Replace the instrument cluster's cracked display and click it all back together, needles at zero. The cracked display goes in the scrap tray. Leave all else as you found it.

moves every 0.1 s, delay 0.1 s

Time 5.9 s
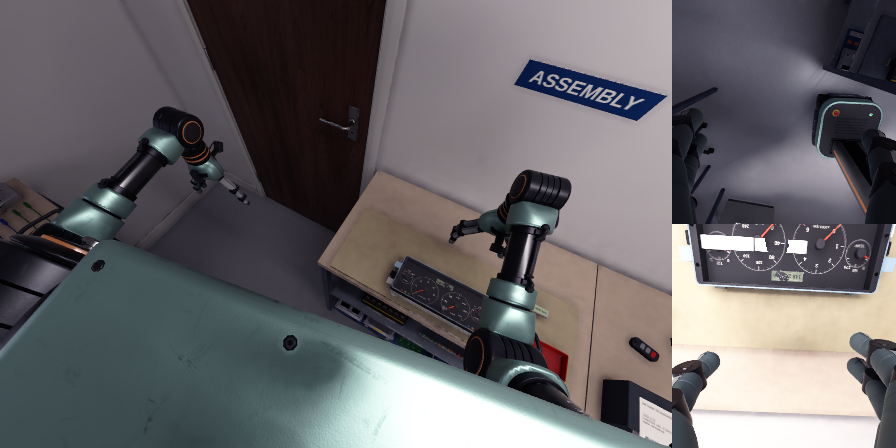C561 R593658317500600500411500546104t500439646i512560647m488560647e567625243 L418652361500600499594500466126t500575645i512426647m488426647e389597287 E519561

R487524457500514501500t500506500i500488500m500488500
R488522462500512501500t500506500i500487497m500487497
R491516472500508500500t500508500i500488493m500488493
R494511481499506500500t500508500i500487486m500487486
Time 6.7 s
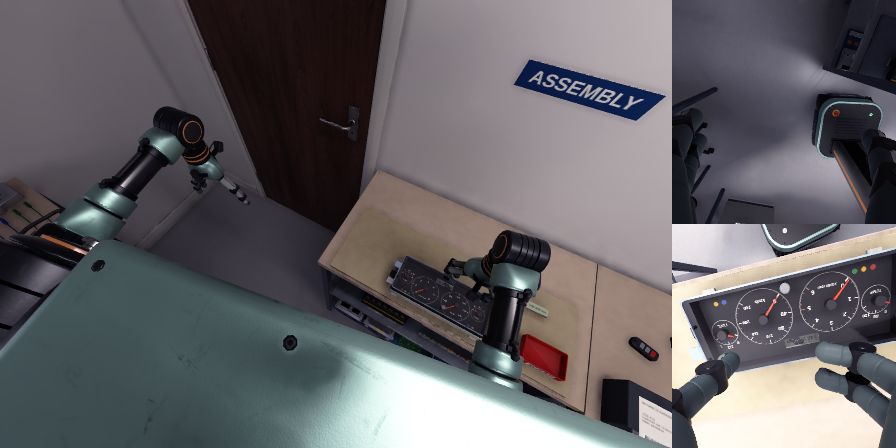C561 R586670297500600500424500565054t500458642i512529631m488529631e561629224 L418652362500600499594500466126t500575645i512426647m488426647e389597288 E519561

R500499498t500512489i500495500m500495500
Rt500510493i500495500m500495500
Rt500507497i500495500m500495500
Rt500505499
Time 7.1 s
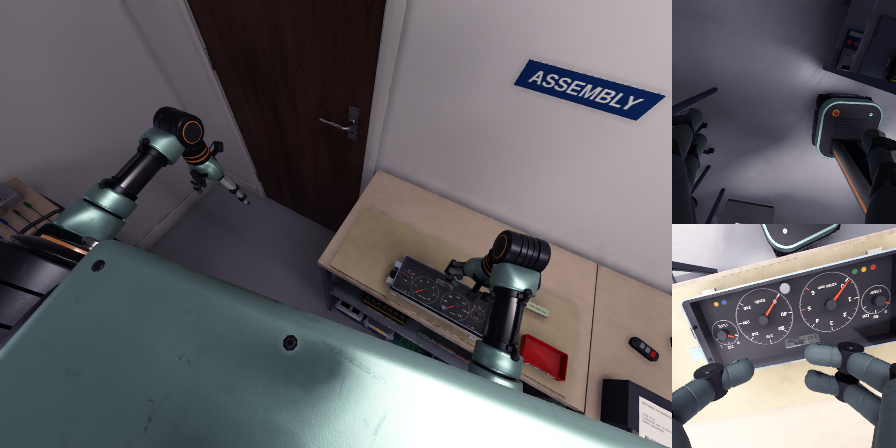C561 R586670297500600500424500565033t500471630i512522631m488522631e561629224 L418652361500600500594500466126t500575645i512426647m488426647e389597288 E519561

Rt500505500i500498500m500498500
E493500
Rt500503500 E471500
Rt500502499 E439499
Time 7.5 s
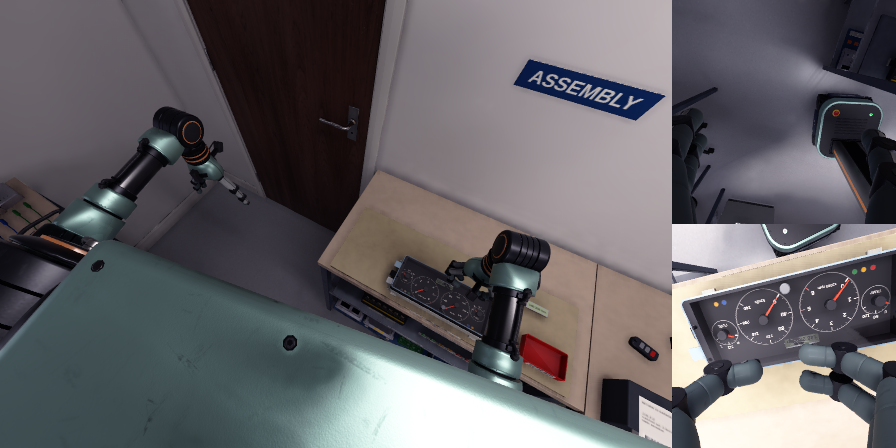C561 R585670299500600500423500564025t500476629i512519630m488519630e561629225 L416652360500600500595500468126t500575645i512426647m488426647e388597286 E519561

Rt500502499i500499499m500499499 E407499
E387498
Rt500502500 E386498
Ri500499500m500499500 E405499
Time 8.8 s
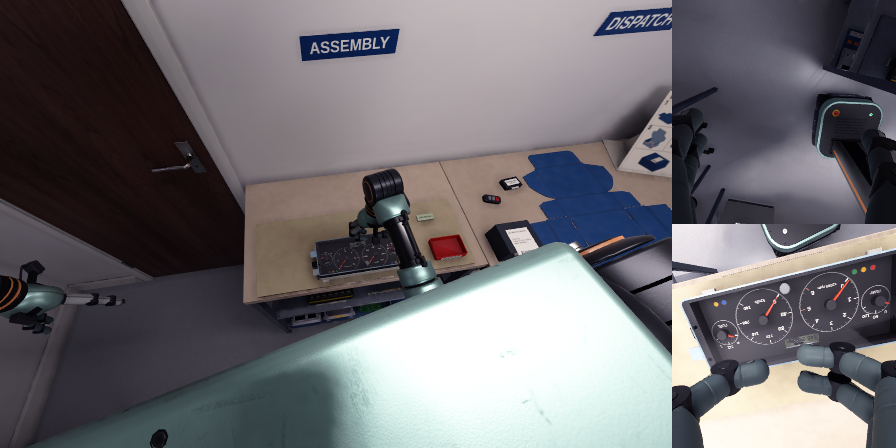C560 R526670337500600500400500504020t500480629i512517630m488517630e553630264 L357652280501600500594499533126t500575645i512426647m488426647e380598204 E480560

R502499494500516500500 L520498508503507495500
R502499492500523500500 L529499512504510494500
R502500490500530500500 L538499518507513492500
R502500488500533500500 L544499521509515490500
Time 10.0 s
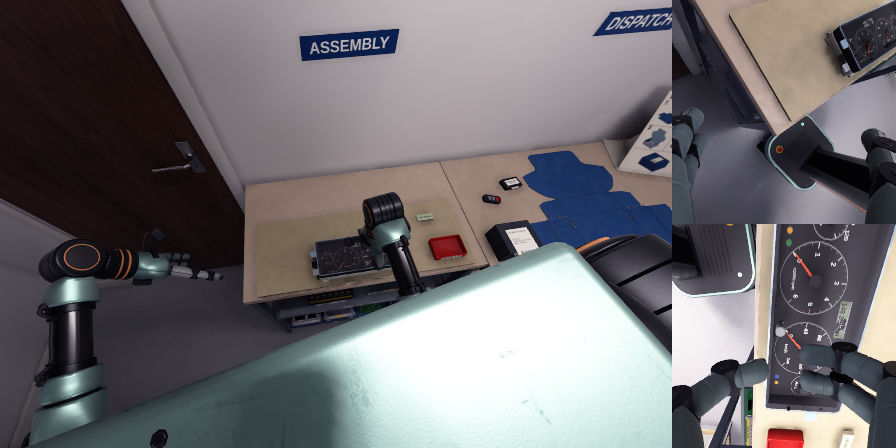C560 R526677325500600500478500598022t500480630i512519631m488519631e551629250 L421657312553579529579466449126t500575645i512426647m488426647e414624220 E480560

R502519497500508500500 L563521529523517491500
R501518498 L560523528523515492500
R501513499 L555524526522513494500
R500508500 L552525525521511495500
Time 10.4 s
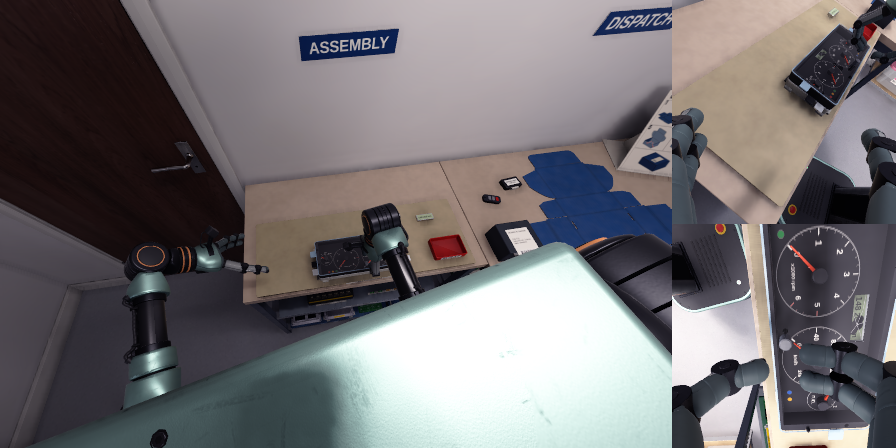C560 R526685324501600500485500599022t500480630i512519631m488519631e552629249 L448667325570560538560479423126t500575645i512426647m488426647e434629227 E480560

R500504499 L545525521519509495500
L538525517517507496500
R500499499 L529525513513505498500
L521523509509504499500
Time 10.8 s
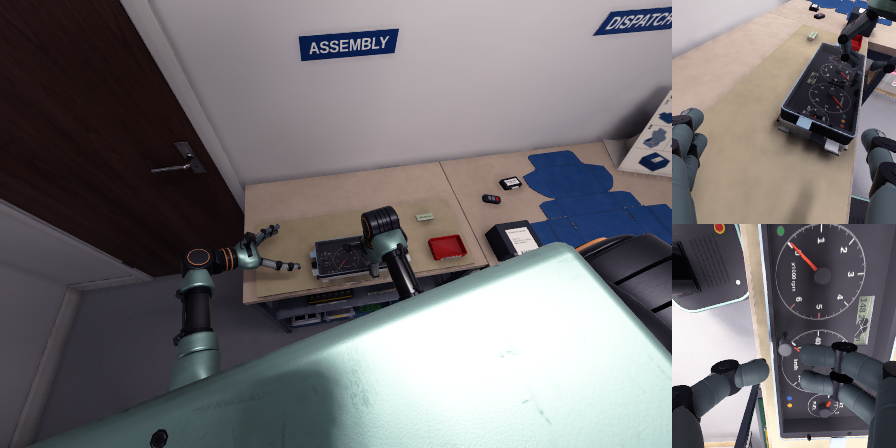C560 R526686324501600500485500599022t500480630i512519631m488519631e552629248 L465678333578545543550496414126t500575645i512426647m488426647e443628235 E480560

L512521505506502499500
L505519502
L501516499
L500512498
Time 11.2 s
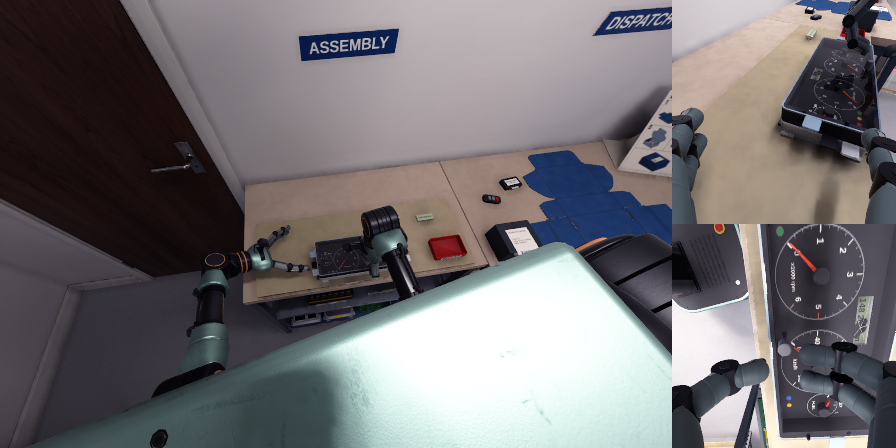C560 R526686324501600500485500599022t500480630i512519631m488519631e552629248 L469687334579542544548500413126t500575645i512426647m488426647e442627240 E480560

L499508499
L499505500
L500502499
hold
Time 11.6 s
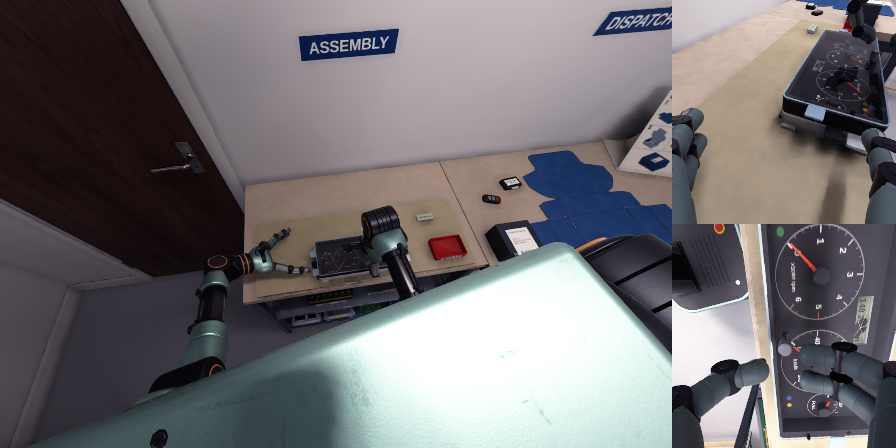C560 R526686324501600500485500599022t500480630i512519631m488519631e552629249 L469689335579542544549500413126t500575645i512426647m488426647e441626242 E480560

hold
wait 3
R501498498 L501498498
hold
hold
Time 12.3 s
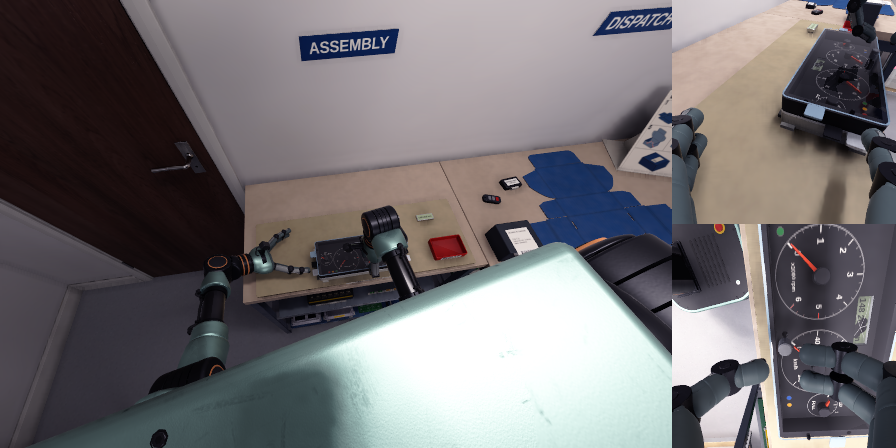C560 R527685324501600500485500599022t500480630i512519631m488519631e552629248 L469689334579542544549500413126t500575645i512426647m488426647e442626241 E480560

hold
R500500500
R499502500
R499504500
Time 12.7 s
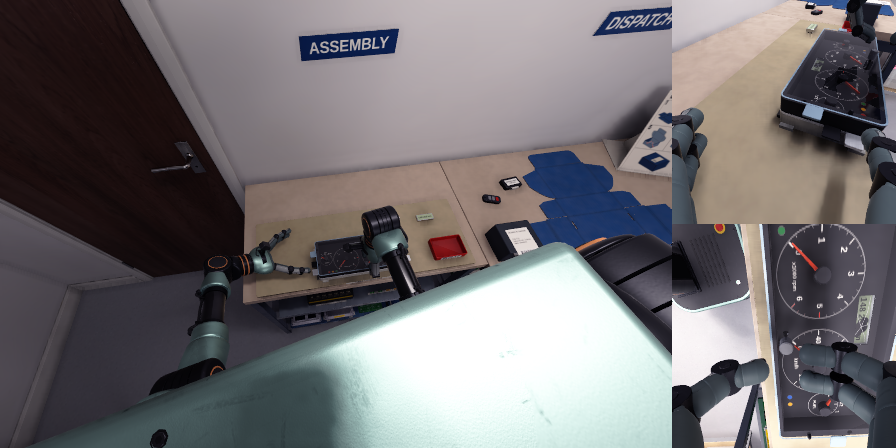C560 R526686324501600500485500599022t500480630i512519631m488519631e552629248 L469689334579542544549500413126t500575645i512426647m488426647e442626241 E480560

R500504499500500501500
R501505499
R501505499 L500499499
R500505499
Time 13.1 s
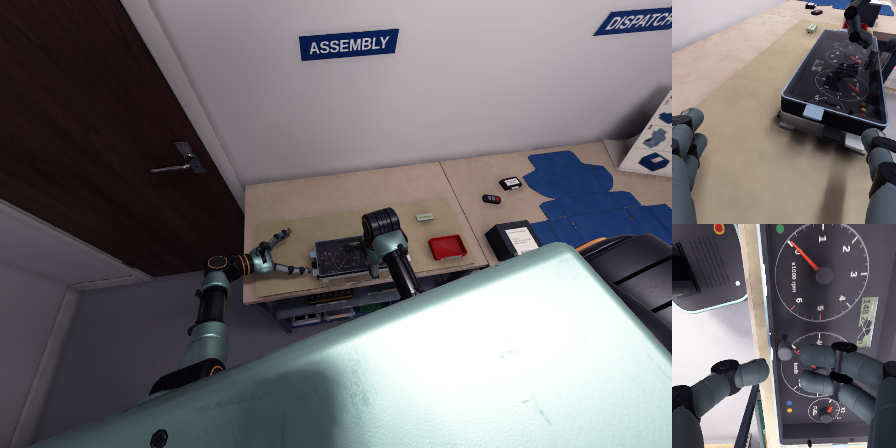C560 R526688324500600500485500599022t500480630i512519631m488519631e553629249 L469689334579542544549500413126t500575645i512426647m488426647e442626241 E480560

R499505499
R499505499
R500505499
R500504499
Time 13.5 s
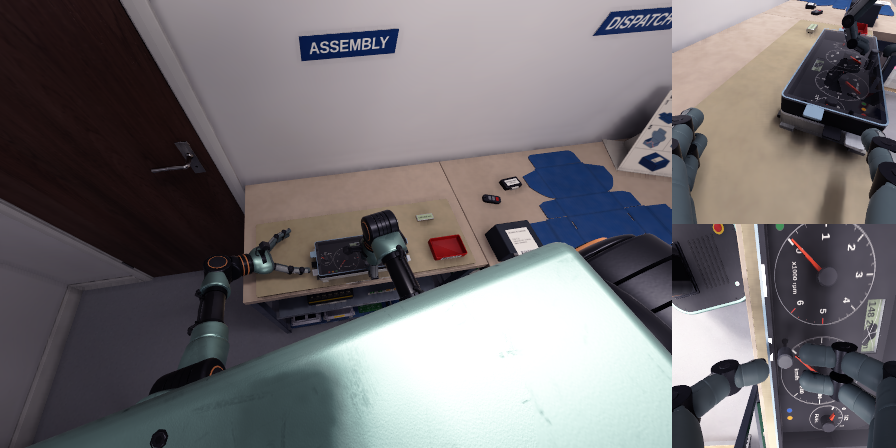C560 R526691324500600500485500599022t500480630i512519631m488519631e553629249 L469689334579542544549500413126t500575645i512426647m488426647e442626241 E480560

R501505499
R501505499
R500505499
R500499499
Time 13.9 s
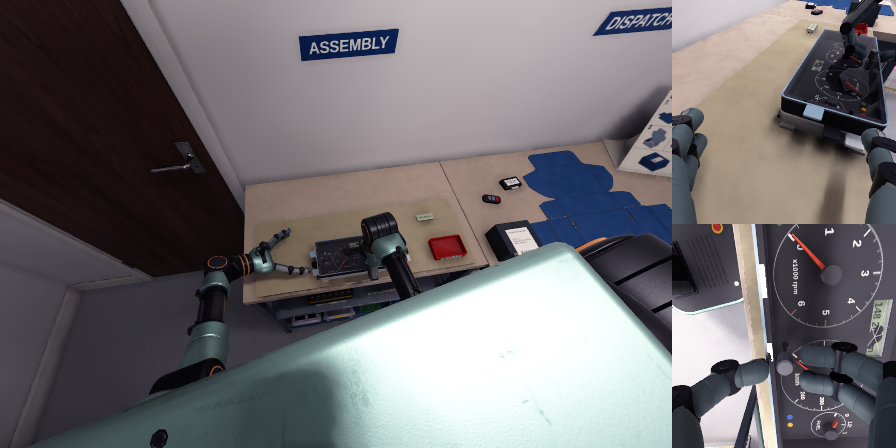C560 R526693324500600500485500599022t500480630i512519630m488519630e553629249 L469689334579542544549500413126t500575645i512426647m488426647e442626241 E480560

hold
hold
hold
hold
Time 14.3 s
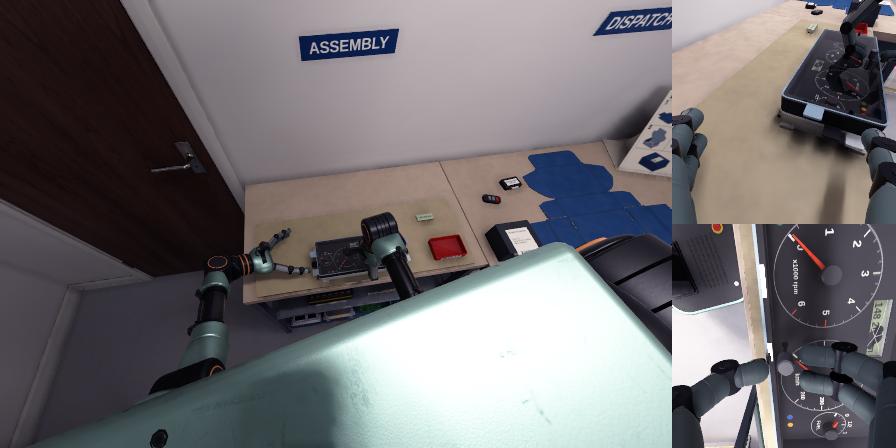C560 R526693324500600500485500599022t500480630i512519630m488519630e553629249 L469689334579542544549500413126t500575645i512426647m488426647e442626241 E480560

hold
R500498499t500502500i500498500m500499500 L504503500
R500497499500500499500t500506500i500495500m500495500 L508508502
L509509502
R500498500i500495500m500495500 L508508501
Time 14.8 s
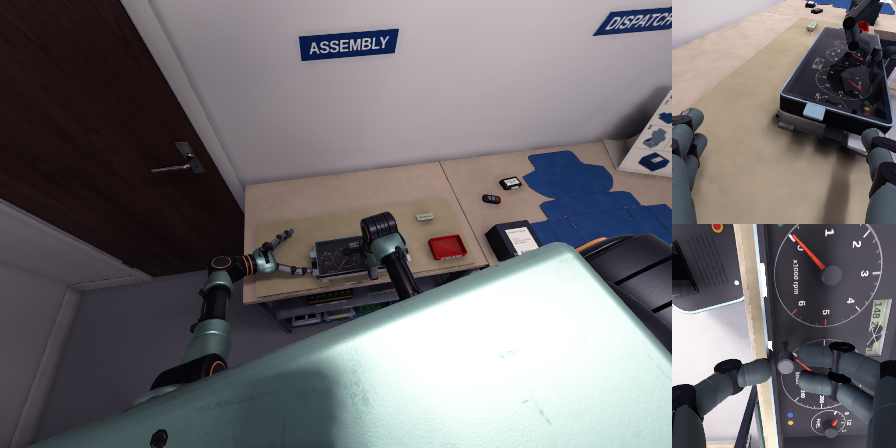C560 R526692324500600500485500599014t500485630i512516631m488516631e552629249 L471692335579542544549500413126t500575645i512426647m488426647e442626244 E480560

Rt500503500i500495500m500495500 L506508500
Rt500503500i500495500m500495500 L504507499
Rt500503499i500495500m500495500 L502505499
Rt500504499i500500499m500495500 L501503499
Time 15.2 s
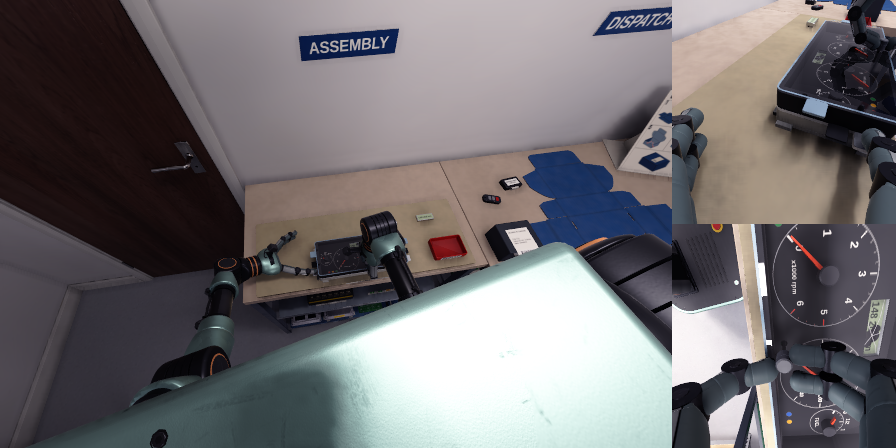C560 R526692324501600500485500599006t500488630i512511631m488510631e552629249 L473695335579542544549500413126t500575645i512426647m488426647e442625246 E480560

Rt500499499i500501499m500495500 L500502499
Rm500495500 L500502499
R500499499t500502498i500496499m500499499 L500502499
R500498499t500506497i500493498m500499498 L500502499
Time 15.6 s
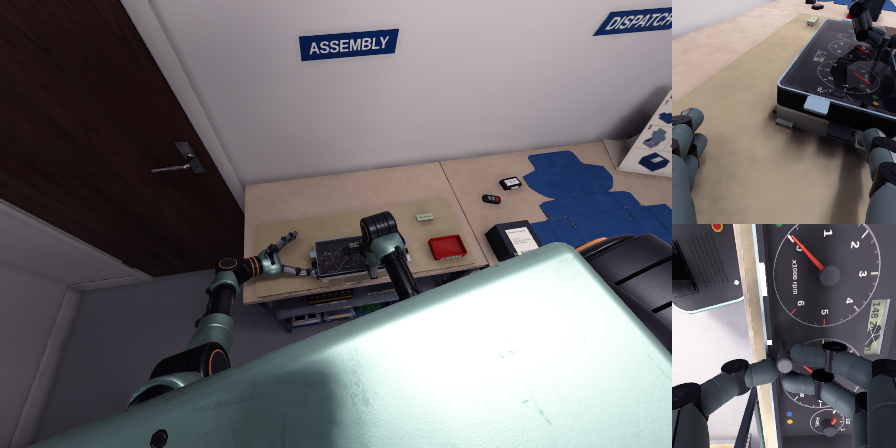C560 R526692324501600500485500599004t500487629i512513631m488505630e552629249 L473696336580542544549499413126t500576645i512426647m488426647e441624248 E480560

R500497499t500505498i500494498
R500496499t500503499i500495498 L500502498
R500496499
R500496499t500504498i500494497 Lt500498501
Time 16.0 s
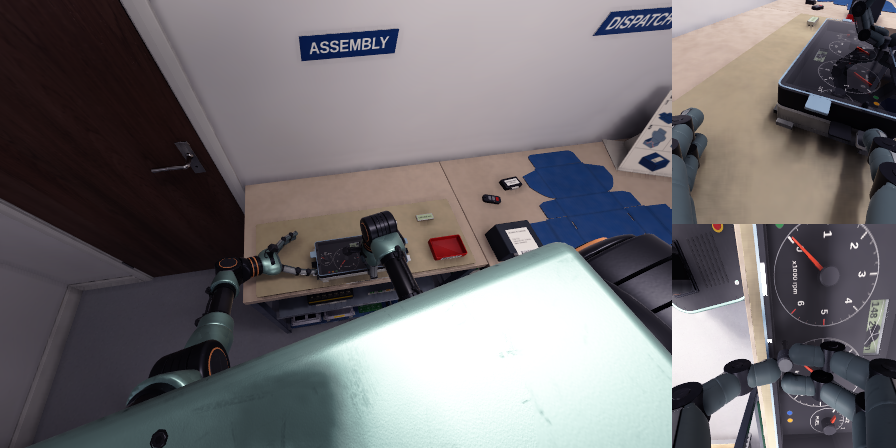C560 R526691324501600500485500599002t500489629i512512632m488505629e552629249 L473696336580542543549498413126t500576645i512426647m488426647e441624248 E480560

Rt500505497i500493496m500499499
Ri500492496
Rt500506496i500491495m500498499
Rm500498499
Lt500498501
R501497500t500507496i500490495m500498500
hold
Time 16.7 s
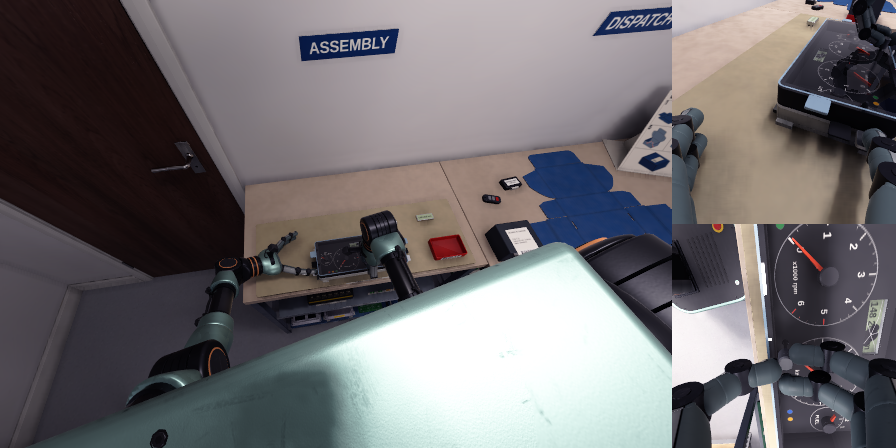C560 R526691324501600500485500599001t500490629i512512632m488503628e552629249 L473696336580542543549498413126t500576645i512426647m488426647e441624248 E480560

Lt500498501
hold
Rt500505497i500491495m500501500
Rt500504498i500492496m500502501
R501498499m500501501 Lt500498500
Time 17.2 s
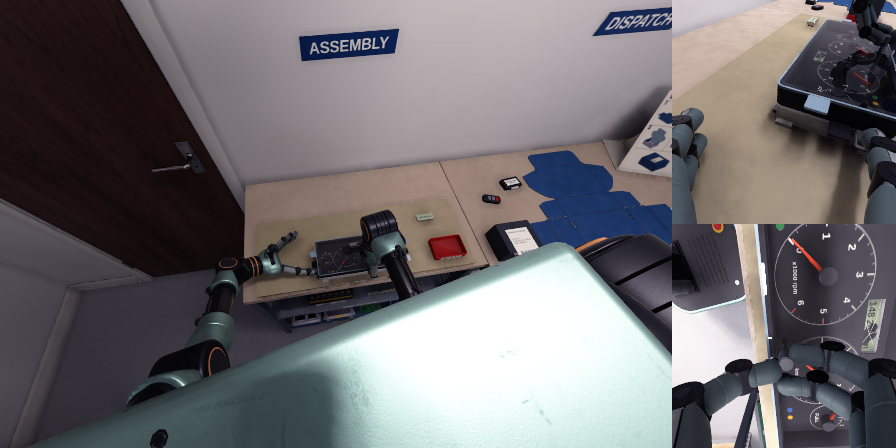C560 R526690324501600500485500599000t500490629i512512632m488502628e552629249 L473696336580542544549498413126t500575646i512426647m488426647e441624249 E480560

R501494499
R504490500
R514491501m500501500
R526496503t500502499i500494497m500502501
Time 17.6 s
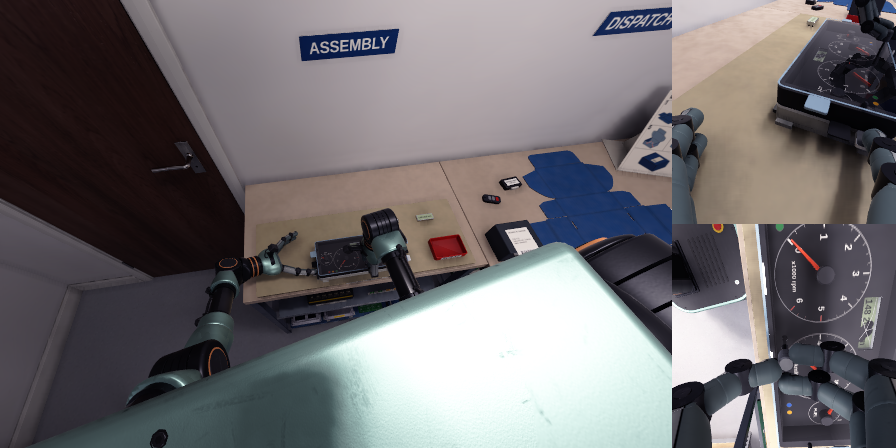C560 R528688324501600500485500599001t500490630i512512632m488503629e555629249 L473696336580542543549498413126t500576645i512426647m488426647e441624249 E480560

R540498505t500501499 Lt500497501
R550500507m500502501
R556503507
R558507507 Lt500497502
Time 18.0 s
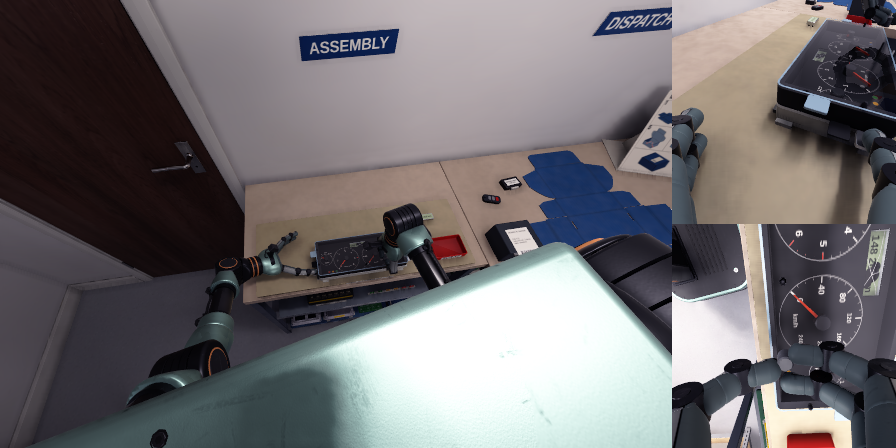C560 R546687327501600500485500599002t500489630i512511632m488505630e580626254 L473696336580542543549498413126t500575645i512426647m488426647e441624249 E480560

R554512507
R548517507
R536521505
R524522502
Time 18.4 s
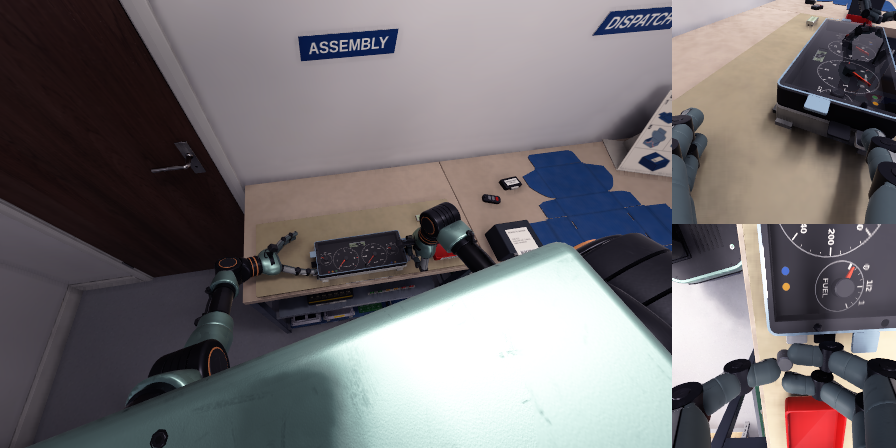C560 R568694330501600500485500599002t500489630i512511632m488505630e598617259 L473696336580542543548498412126t500575646i512426647m488426647e441624249 E480560

R510521500
R502518499
R499514499
R499509499
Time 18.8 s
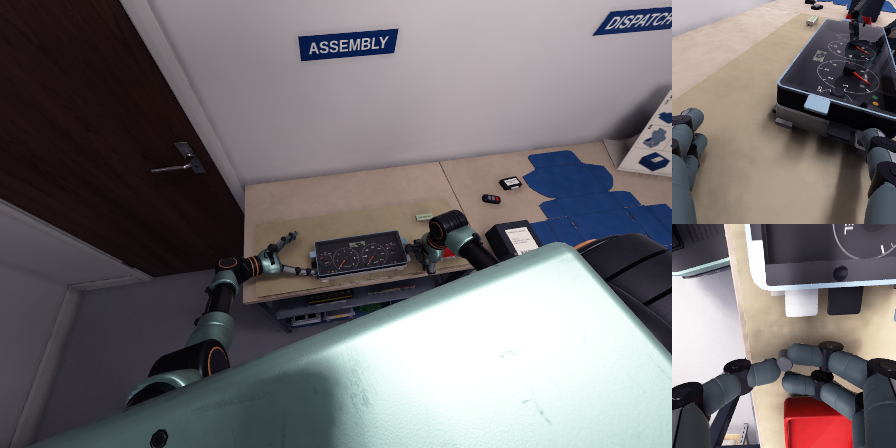C560 R572703330500600500485500599002t500489630i512511632m488505630e595619259 L473696336580542543548498412126t500575646i512426647m488426647e441624249 E480560

R499504499
hold
R500500499
hold
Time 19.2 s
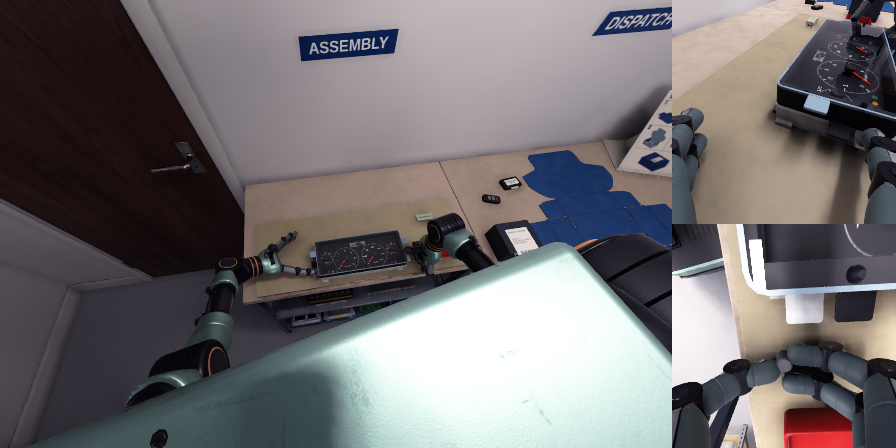C560 R572705331500600500485500599002t500489629i512511631m488505630e595619259 L473696336580542543548498413126t500575646i512426647m488426647e441624249 E480560

Rt500502500i500497498
Rt500501500i500499499 Lt500498500
R500501499t500499500i500501500m500501500
Rt500498500i500502500m500503500
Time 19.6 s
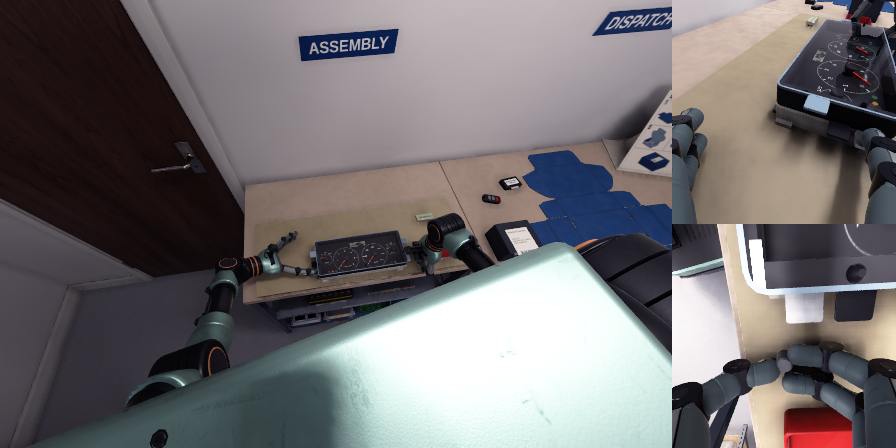C560 R572705331500600500485500599003t500488630i512511631m488506630e595619259 L473696336580542543548498413126t500575645i512426647m488426647e441624249 E480560

R499498499t500496500i500503500m500504500
R499494499t500495500i500505500m500505500 Lt500497501
R500490499t500493500i500507500m500511501
R500487499t500495500 Lt500497502
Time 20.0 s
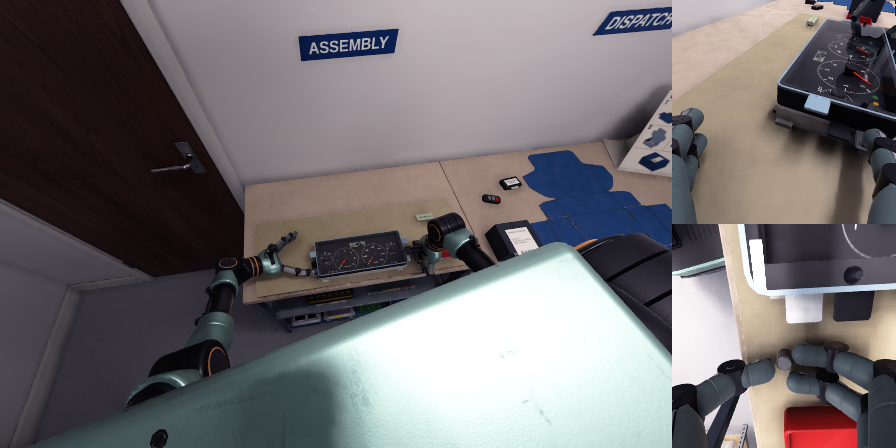C560 R572703330501600500485500599014t500483630i512516631m488512630e596618259 L473696336580542543548498413126t500575645i512426647m488426647e441624249 E480560

R500485499
R500490500i500501499 Lt500497502
R500496499
hold
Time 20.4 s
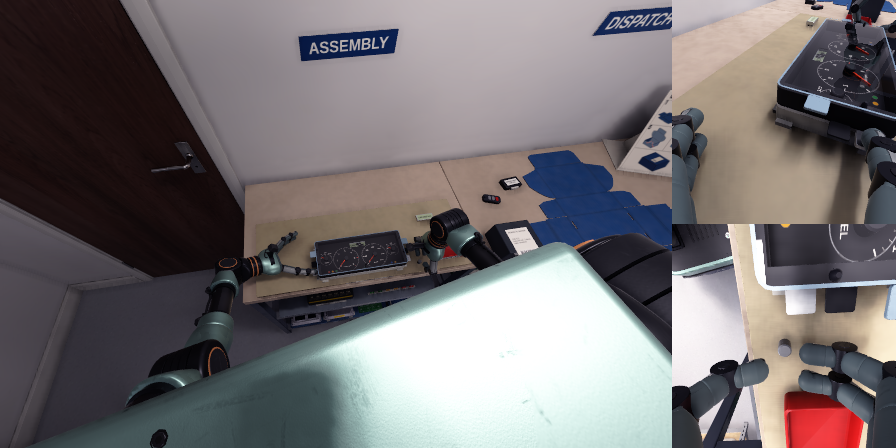C560 R572699331501600500485500599022t500480630i512519631m488518631e598617259 L473696336580542543548498413126t500575646i512426647m488426647e441624249 E480560

hold
R499492500t500497500i500503500m500504500 Lt500497501
R499483500t500488501i500512500m500512500
R500474499t500484506i500520510m500520510
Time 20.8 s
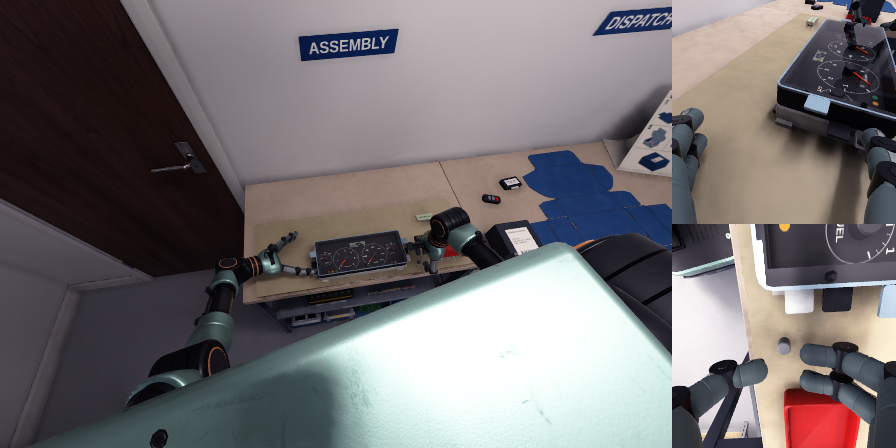C560 R572696331501600500485500599029t500476630i512523631m488523631e600616259 L473696336580542543548498413126t500575646i512426647m488426647e441624249 E480560

R499470499t500481514i500524516m500524516
R493475499500500501500t500476513i500526513m500526513
R485484499500500502500t500471509i500526506m500527506
R475491500499500503500t500471504i500526502m500527502
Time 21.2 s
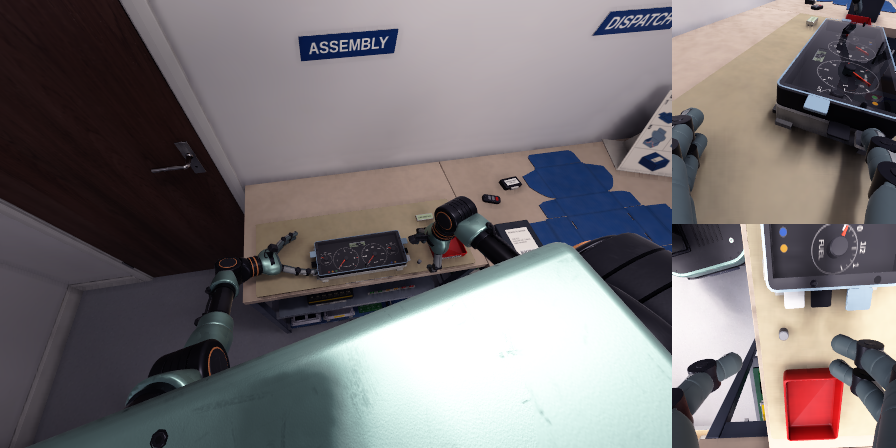C560 R569686331499600500485500599090t500447645i512554646m488554647e604612261 L473696336580542543548498412126t500575646i512426647m488426647e440624249 E480560

R465496501499500505500t500478501i500516501m500516501
R457499500499500506500t500488499i500511500m500510499 Lt500497500
R452500500499500506500
R448500501499500506500
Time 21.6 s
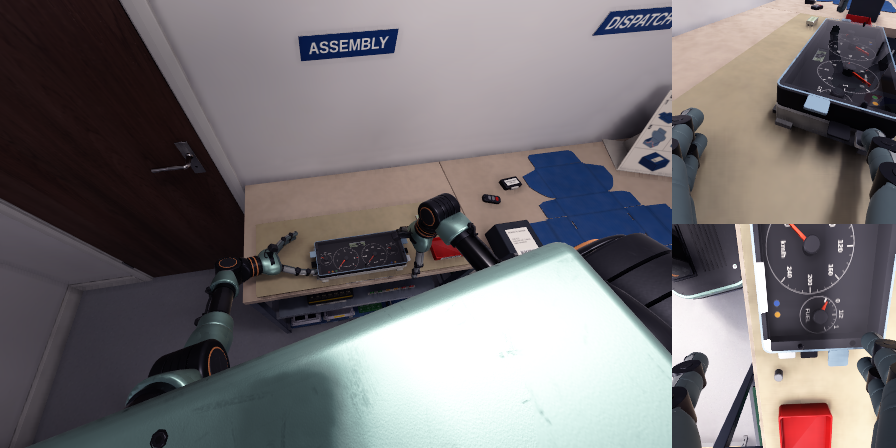C560 R551685331491600499485500599126t500426646i512574647m488573647e590622260 L473696336580542543548498412126t500575645i512426647m488426647e441624249 E480560

R445499501499500507500 Lt500497501
R443499500499500507500m500501500
R444499500499500507500 Lt500497502
R446499500499500507500
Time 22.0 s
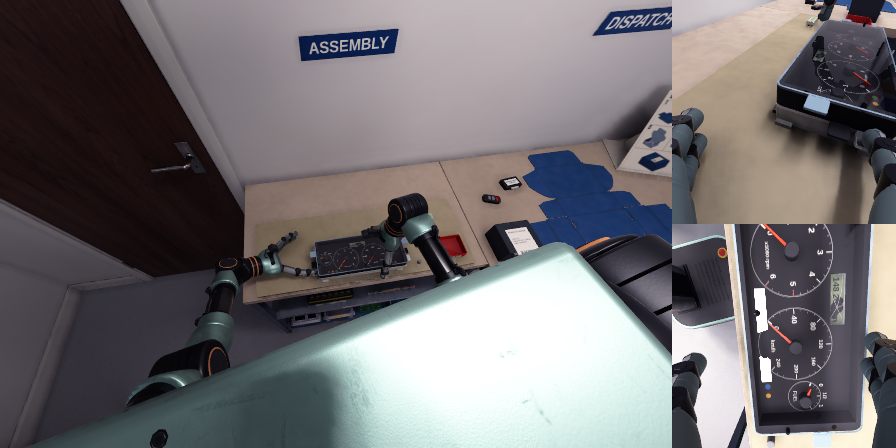C560 R527685332481598497485500599126t500425645i512574647m488574646e567629259 L473696336580542543548498413126t500575645i512426647m488426647e441624249 E480560

R451499501500500506500
R458500500500500505500
R465500500499500505500
R475500500499500504500
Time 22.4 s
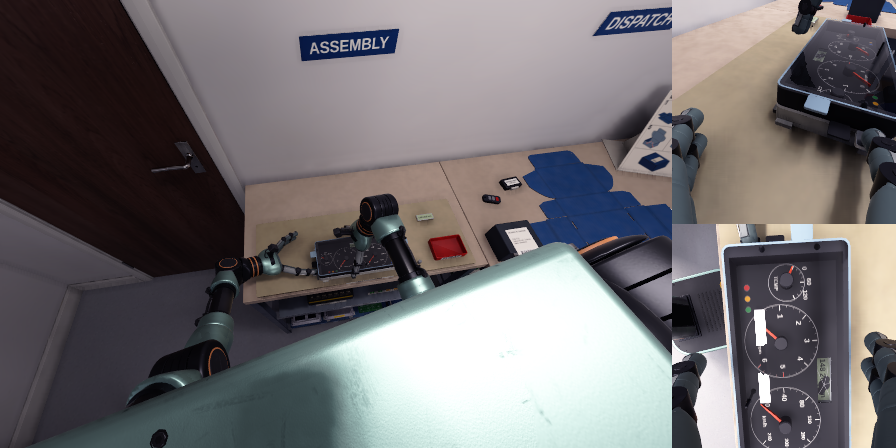C560 R508685332473596496485500599126t500425645i512574647m488574646e551630260 L473696336580542543549498413126t500575645i512426647m488426647e441624248 E480560

R484502500
R493501500500500501500
hold
R501499499
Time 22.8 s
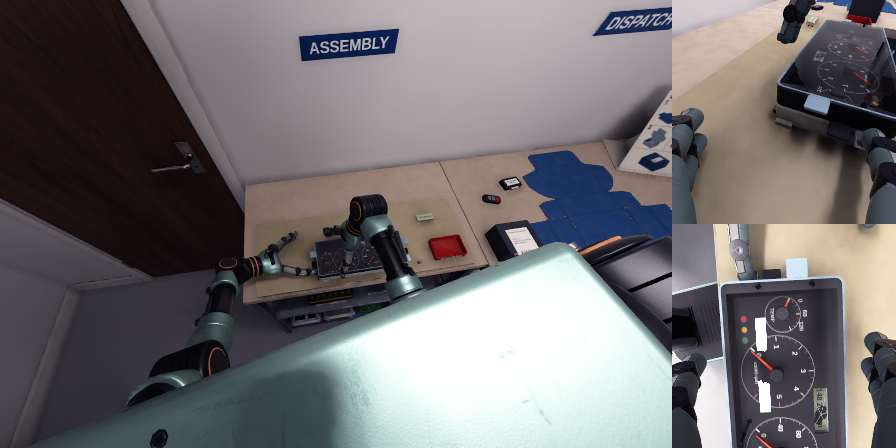C560 R504686332471596495485500599126t500425645i512574647m488574646e547630260 L473696336580542543549498413126t500575645i512426647m488426647e441624248 E480560

hold
hold
hold
R500504500
R501509500
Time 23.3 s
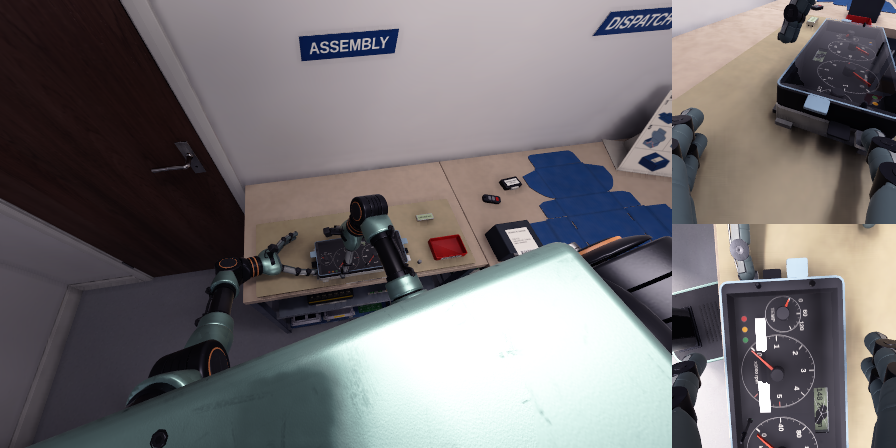C560 R504686332471596495485500599126t500425645i512574647m488574646e547630260 L473696336580542543549498413126t500575645i512426647m488426647e441624248 E480560

R501513499
R501515499
R500514499
R500510500
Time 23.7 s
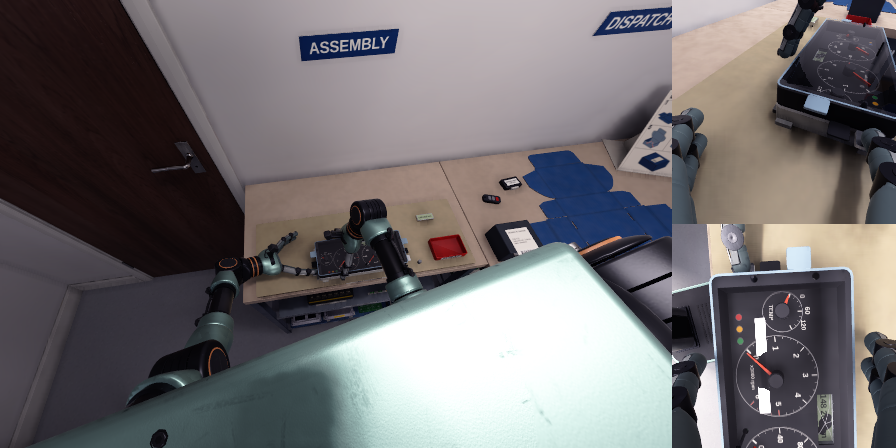C560 R504692332471596495485500599126t500425645i512574647m488574646e548630261 L473696336580542543549498413126t500575645i512426647m488426647e441624248 E480560

R500505499
hold
hold
hold
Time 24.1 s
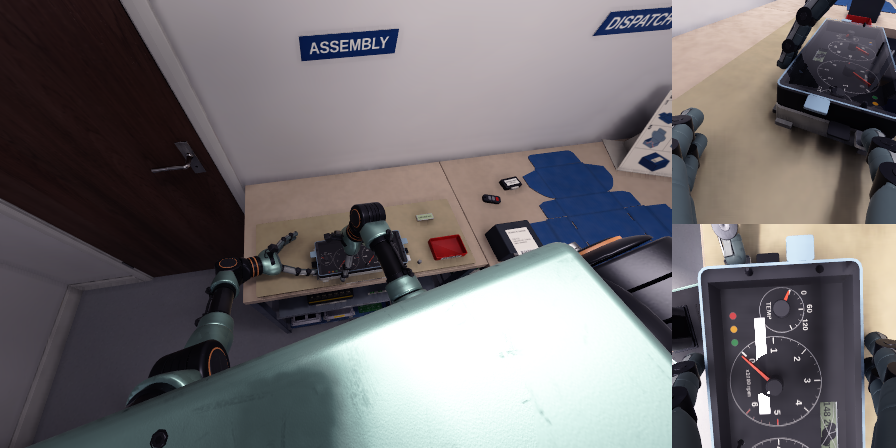C560 R504694332471596495485500599126t500425645i512574647m488574646e548630261 L473696336580542543549498413126t500575645i512426647m488426647e441624248 E480560

Rt500505500i500496500m500495500
Rt500513500i500488500m500488500 L500502499
Rt500512500m500488500 L500503499
Rt500506501i500499500m500499500
Rt500513504i500491503m500490503 L499504498
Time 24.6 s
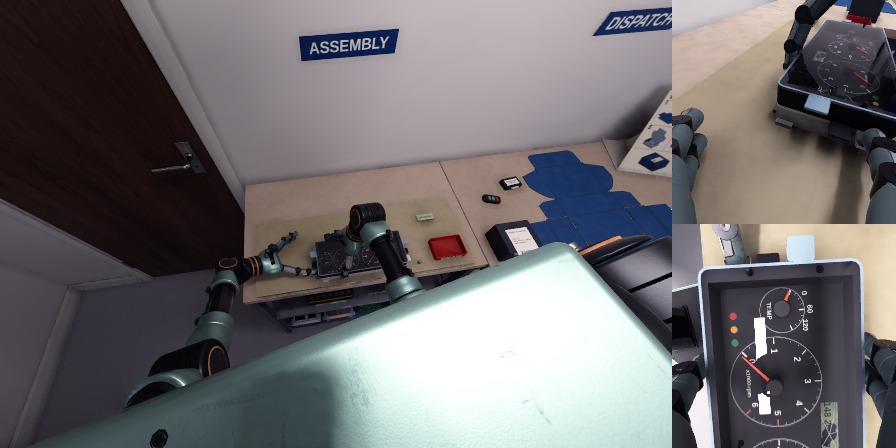C560 R504694332471596495485500599117t500433645i512567646m488567646e548630261 L473697336580542543548498413126t500576645i512426647m488426647e441624249 E480560

Rt500527505i500480505m500478505 L500504498502500502500
Rt500535503i500472504m500471504 L500504498
Ri500473504 L500505498
R500499500t500536501i500472503m500470503
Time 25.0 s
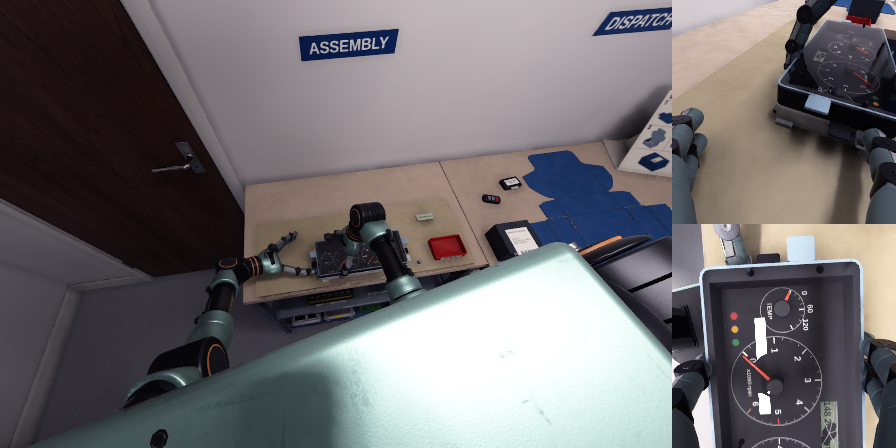C560 R504694333471596495484500599114t500435647i512566648m488566647e548630261 L473697336580541543548497413126t500576645i512426647m488426647e440623250 E480560

R500498500 Lt500496502
R500497500
R500496500
hold
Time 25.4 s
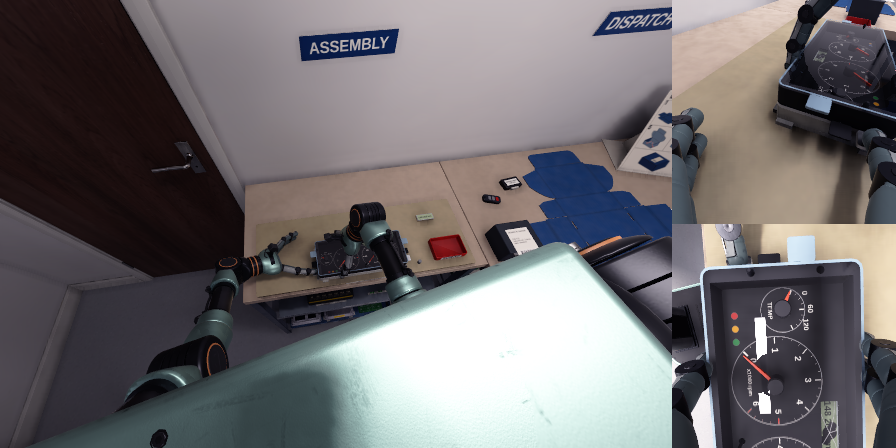C560 R504694332471596495485500599114t500435647i512566648m488566647e548630261 L473697336580541543548497413126t500576645i512426647m488426647e440623250 E480560

R500495500 L500504497
Lt500495502
hold
Lt500495502
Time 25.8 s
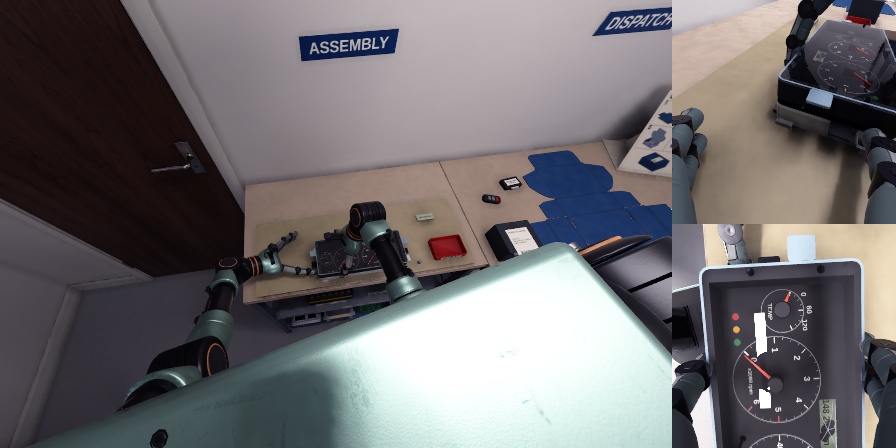C560 R504693333471596495485500599114t500435646i512566648m488566647e548630261 L473697336580541543548497413126t500575646i512426647m488426647e440623250 E480560

hold
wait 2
R500496500 L500501498
R500492500 L499497498
R500487499 L499490498
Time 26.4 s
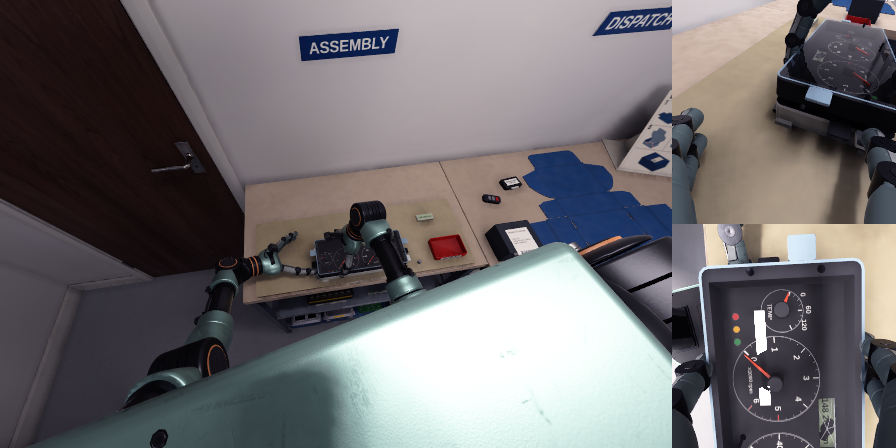C560 R504691332471596495485500599114t500435646i512566648m488566647e548630260 L473696335580542543548498413126t500574646i512426647m488426647e441624248 E480560

R500484498 L497484498t500497501
R500482498 L494482497t500501499
R499482499 L490484496t500503498
R498486505 L487488497t500504498
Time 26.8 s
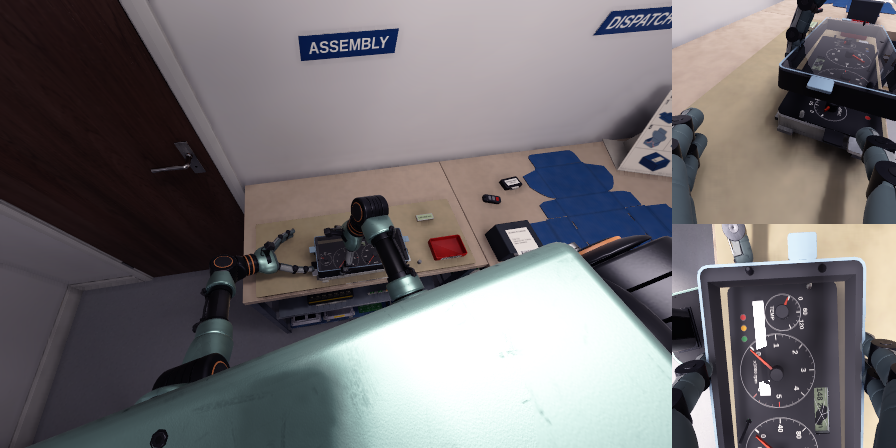C560 R504684332470595495485500599114t500435646i512566648m488566647e547630260 L470690335579543544549500413126t500572646i512426647m488426647e442626242 E480560

R497490514 L487493497
R497495525 L490497498
R496498535501500499500 L493499499
R494499541501500498500 L497499499
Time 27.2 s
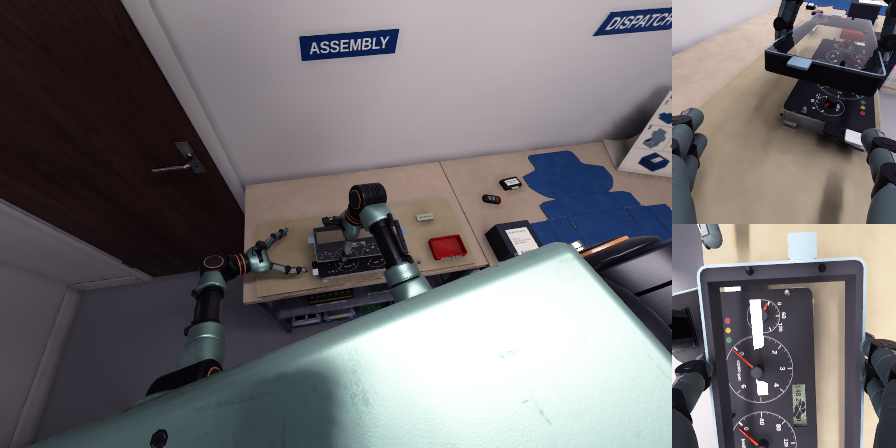C560 R502682343471596495485500599114t500435646i512566648m488566647e546628270 L466688334579542544549500413126t500575645i512426647m488426647e440626241 E480560

R493500544
R493504543
R494509540
R496514532501500499500
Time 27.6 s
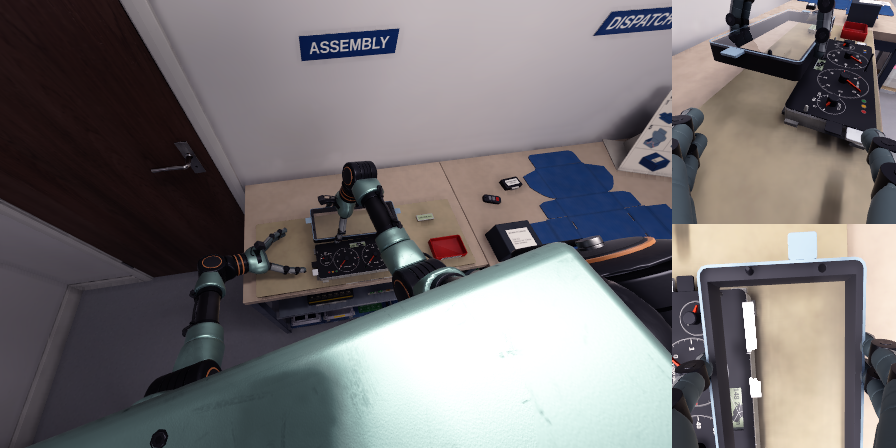C560 R499685361472596495484500599114t500435646i512566648m488566647e543622289 L466688334579542544549500413126t500575645i512426647m488426647e440626240 E480560

R497517524
R498520512
R499520503
R500519499
